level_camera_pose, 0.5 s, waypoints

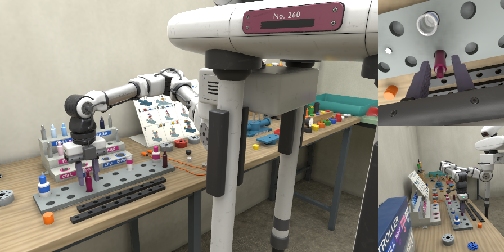R -304 386 755, 1 100 0, 78 0 63, 34. Base. Camera 1292, 0 28 96, 100 0 0
R424596439501600500578500563034 B500500500

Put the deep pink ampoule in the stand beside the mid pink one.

R424597439500600500578500563013
